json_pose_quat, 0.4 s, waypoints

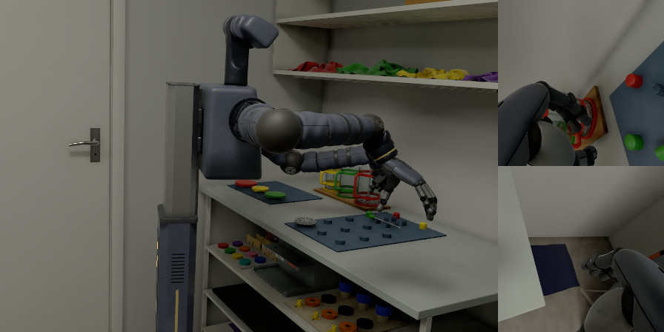R 399 -440 240, 0 0 -100, 87 -50 0, 96, tips 15 -12 123, 21 106 124, 4 106 125, -13 107 122, -28 104 102. L 677 255 128, -11 50 -86, -90 -42 -13, 24, tips 15 -28 124, 24 -66 125, 6 -67 125, -10 -40 66, -22 -39 60. Base. Camera -263 -1557 565, 23 96 -19, 97 -22 5
{"right": {"position": [0.399, -0.440, 0.240], "rotation": [0.001, -0.865, -0.501, 0.002], "gripper": 0.096, "thumb": [0.015, -0.012, 0.123], "index": [0.021, 0.106, 0.124], "middle": [0.004, 0.106, 0.125], "ring": [-0.013, 0.107, 0.122], "little": [-0.028, 0.104, 0.102]}, "left": {"position": [0.677, 0.255, 0.128], "rotation": [0.191, -0.822, 0.505, 0.182], "gripper": 0.024, "thumb": [0.015, -0.028, 0.124], "index": [0.024, -0.066, 0.125], "middle": [0.006, -0.067, 0.125], "ring": [-0.010, -0.040, 0.066], "little": [-0.022, -0.039, 0.060]}, "base": [0.000, 0.000, 0.000]}

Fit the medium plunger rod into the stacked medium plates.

{"right": {"rotation": [0.000, -0.867, -0.497, 0.002]}, "left": {"position": [0.665, 0.219, 0.103], "rotation": [0.262, -0.749, 0.545, 0.273], "gripper": 0.023, "little": [-0.022, -0.039, 0.059]}, "base": [0.000, 0.000, 0.001]}
